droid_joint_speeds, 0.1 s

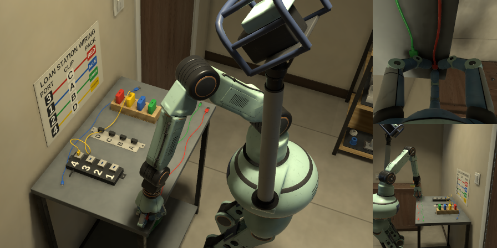R joints -49 38 119 -26 12 -76, 278 344 1, 8 9 -99, -86 51 -3, 15, tips 0 -16 133, 13 8 132, -14 8 131. Torso joints 290. Base. Camera -126 1216 1435, 22 -67 -70, -93 -36 5

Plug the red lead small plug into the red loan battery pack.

[0.00, 0.00, 0.00, 0.00, 0.00, 0.00, 0.88, 0.000, 0.000, 0.000, 0.000, 0.000, 0.000, -0.004, -0.007, 0.010, 0.000, 0.000, 0.000, 0.00]
